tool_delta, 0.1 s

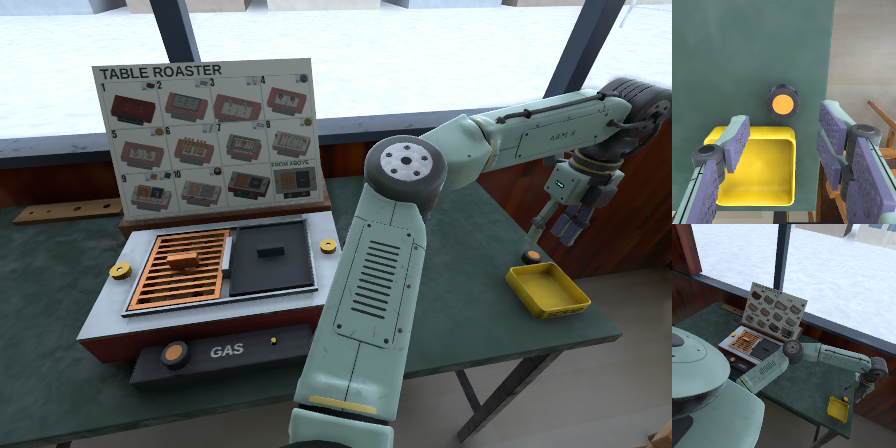R 420 397 430, 0 100 0, 99 0 16, 56. Base. Camera 476, 0 65 76, 100 0 0

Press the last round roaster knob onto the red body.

R500500501500500500500 B500500500
